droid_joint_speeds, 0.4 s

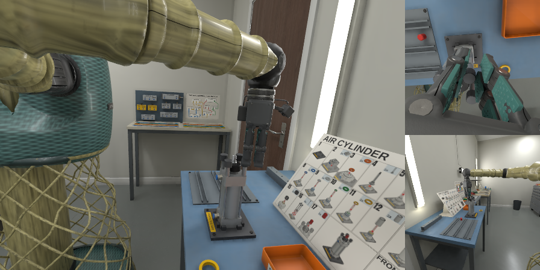R joints 100 70 82 108 94 91 60, 677 -434 220, 0 0 -100, -37 -93 0, 20. Torso joints 713. Base. Camera 471 -862 376, 16 96 -22, 99 -15 6

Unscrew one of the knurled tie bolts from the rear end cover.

[-0.06, -0.03, 0.06, 0.04, -0.02, 0.01, -1.81, 0.89, 0.004, 0.000, 0.000, 0.000]
